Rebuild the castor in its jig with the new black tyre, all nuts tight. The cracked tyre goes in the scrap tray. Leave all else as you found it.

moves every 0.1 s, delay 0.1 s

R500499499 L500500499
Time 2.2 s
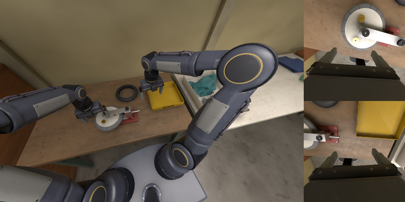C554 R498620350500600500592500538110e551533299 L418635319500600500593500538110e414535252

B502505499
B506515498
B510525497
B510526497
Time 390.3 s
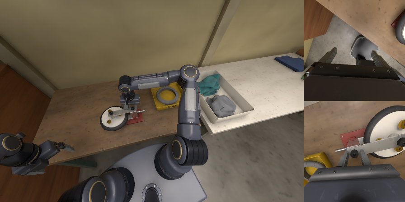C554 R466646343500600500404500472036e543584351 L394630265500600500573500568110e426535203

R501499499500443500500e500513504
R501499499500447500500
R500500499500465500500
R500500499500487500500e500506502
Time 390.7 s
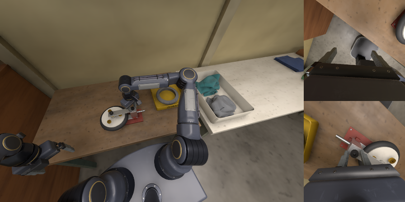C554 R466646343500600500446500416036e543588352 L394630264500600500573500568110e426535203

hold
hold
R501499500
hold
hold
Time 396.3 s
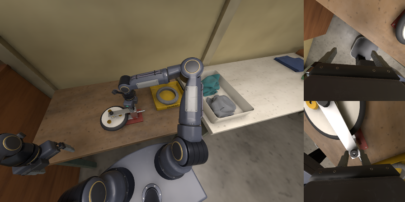C554 R465647343500600500504500600036e542569345 L394630265500600500573500568110e425535203

R501499499501442500500
R501499499500443500500e502515507
R501499500500442500500
R500500499500442500500e501517507
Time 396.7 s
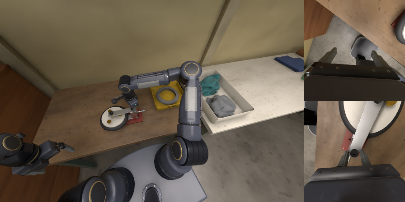C554 R466646343500600500428500569036e543575348 L394630264500600500573500568110e426535203

R500500499500443500500
R501500499501443500500e501516506
R501499499501442500500
R501499499500442500500e501516506
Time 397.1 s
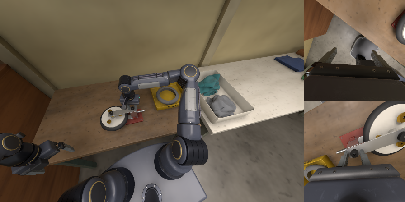C554 R466646343500600500402500482036e543583351 L394630264500600500573500568110e426535203

R501499500500443500500
R501500500500443500500e499513504
R500499499500446500500
R500499499500465500500
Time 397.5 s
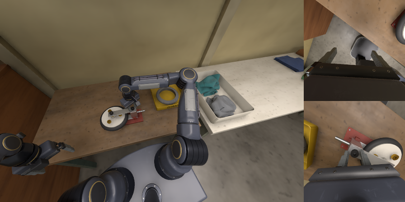C554 R466646343500600500445500417036e543588352 L394630264500600500573500568110e426535203

hold
hold
hold
hold
R501500499500501500464
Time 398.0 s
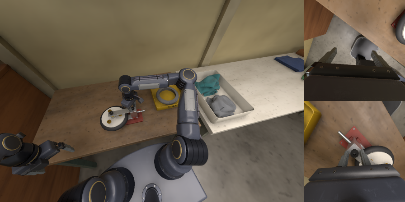C554 R465646343500600500455500411036e543589353 L394630264500600500573500568110e426535203

R501500499500503500500
R501499499500508500500e499500500
R501499499500516500500
R501500500500532500500e501496499
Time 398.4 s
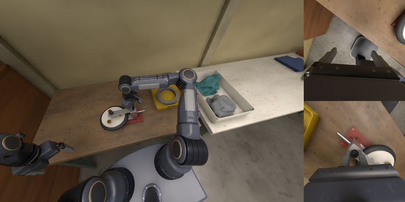C554 R466646343500600500444500417025e543588353 L394630265500600500573500568110e426535203

R501500500500548500500
R501500500501555500500e500488496
R501500500501558500500
R501500500500558500500e499488496
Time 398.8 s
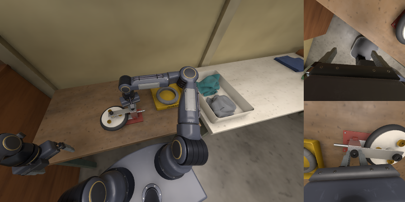C554 R466646343500600500406500467024e543585352 L394630265500600500573500568110e426534203

R501501500500558500500
R501501500500557500500e499487495
R501501500500557500500
R501501500500557500500e498487494
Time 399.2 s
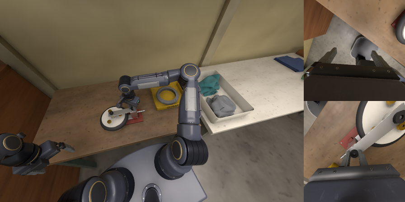C554 R465647343500600500413500549024e543579350 L394630265500600500573500568110e425534203

R501501500500557500500
R501502500500558500500e498487494
R502502500500557500500
R502502500500556500500e497486493
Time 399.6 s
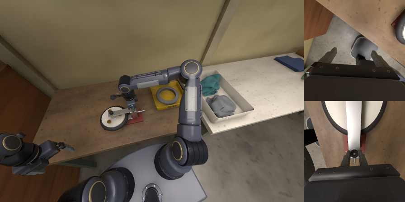C554 R465647343500600500478500597024e542573347 L394630265500600500573500568110e425535203

R502502500500557500500
R502502500500559500500e496486492
R502502499500558500500
R502502499500557500500e495487491
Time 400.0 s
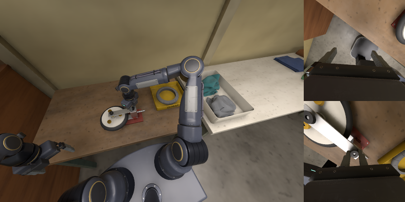C554 R465647343499600500565500576024e541565342 L394630265500600500573500568110e425535203

R501502499500558500500
R501502499500557500500e494488491
R501502499500559500500
R501502499499559500500
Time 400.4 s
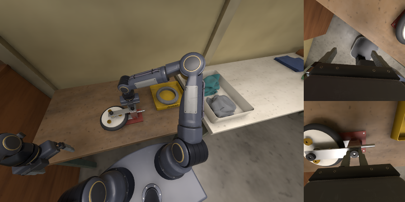C554 R465647343500600501599500514025e539561339 L394630265500600500573500568110e425535203

R501501499499560500500e493487490
R501501499500559500500
R501501499500554500500e493489490
R501500499500536500500
